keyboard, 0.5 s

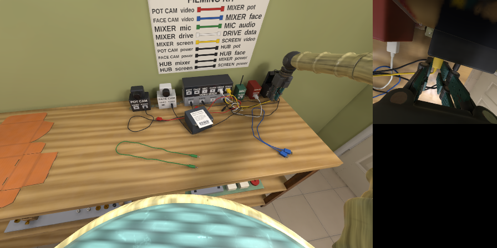R 546 589 765, 0 100 1, 99 0 16, 20. Base. Head 3 48. Camera 635, 0 74 67, 100 0 0

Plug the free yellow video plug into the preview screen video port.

> d1 f5 s12 i4 x20 B 0 0 0.1
